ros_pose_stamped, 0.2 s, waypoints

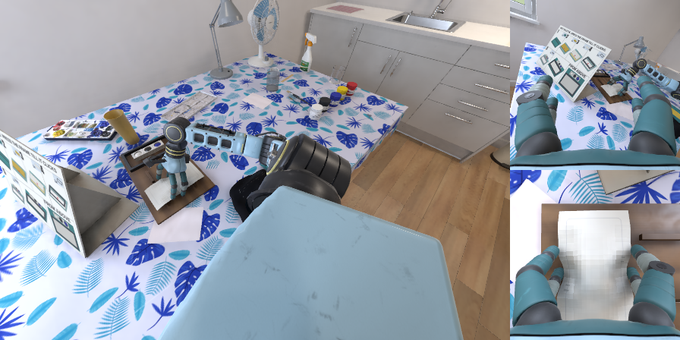R 502 -259 35, 19 44 -88, 92 -40 0, 98, tips 19 -57 132, 19 57 132, -19 57 131, -19 -56 131. L 441 183 236, 58 -81 -7, -76 -57 32, 112, tips 19 66 131, 19 -66 131, -19 -66 131, -19 66 131. Base. Head -67 52. Camera 82 -69 566, 24 -56 -79, -92 -40 0
right_pose: {position: {x: 0.5021, y: -0.2589, z: 0.0353}, orientation: {x: -0.809, y: -0.532, z: -0.207, w: 0.137}}
right_gripper: {position: 0.0982}
right_thumb: {thumb_x: 0.0186, thumb_y: -0.0570, thumb_z: 0.1315}
right_index: {index_x: 0.0186, index_y: 0.0573, index_z: 0.1320}
right_middle: {middle_x: -0.0186, middle_y: 0.0567, middle_z: 0.1313}
right_ring: {ring_x: -0.0186, ring_y: -0.0563, ring_z: 0.1314}
left_pose: {position: {x: 0.4409, y: 0.1828, z: 0.2363}, orientation: {x: 0.696, y: -0.227, z: 0.547, w: 0.407}}
left_gripper: {position: 0.1117}
left_thumb: {thumb_x: 0.0186, thumb_y: 0.0661, thumb_z: 0.1310}
left_index: {index_x: 0.0186, index_y: -0.0662, index_z: 0.1310}
left_middle: {middle_x: -0.0186, middle_y: -0.0662, middle_z: 0.1310}
left_ring: {ring_x: -0.0186, ring_y: 0.0662, ring_z: 0.1310}
base: {forward: 0.0000, left: 0.0000, turn_left: 0.000}
head: {pan: -1.163, tilt: 0.913}

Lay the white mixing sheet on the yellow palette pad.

right_pose: {position: {x: 0.5021, y: -0.2589, z: 0.0633}, orientation: {x: -0.809, y: -0.532, z: -0.207, w: 0.137}}
right_gripper: {position: 0.0983}
right_thumb: {thumb_x: 0.0186, thumb_y: -0.0579, thumb_z: 0.1314}
right_index: {index_x: 0.0186, index_y: 0.0578, index_z: 0.1311}
right_middle: {middle_x: -0.0186, middle_y: 0.0559, middle_z: 0.1316}
right_ring: {ring_x: -0.0186, ring_y: -0.0552, ring_z: 0.1316}
left_pose: {position: {x: 0.4403, y: 0.1834, z: 0.2365}, orientation: {x: 0.695, y: -0.227, z: 0.547, w: 0.406}}
base: {forward: 0.0004, left: -0.0004, turn_left: 0.001}
head: {pan: -1.161, tilt: 0.913}
